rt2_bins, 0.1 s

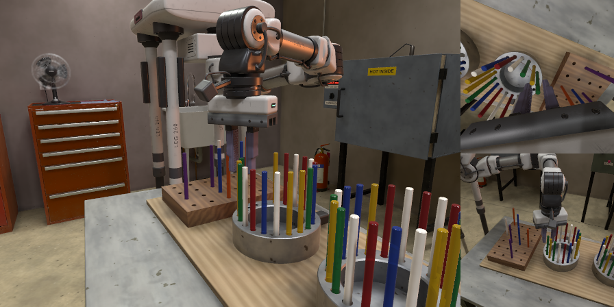R 733 -221 141, 0 0 -100, -83 -56 0, 22. Base. Camera 1190 -480 289, -86 45 -23, 46 89 -2

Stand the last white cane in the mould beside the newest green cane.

0 128 128 137 128 128 128 203 128 128 128
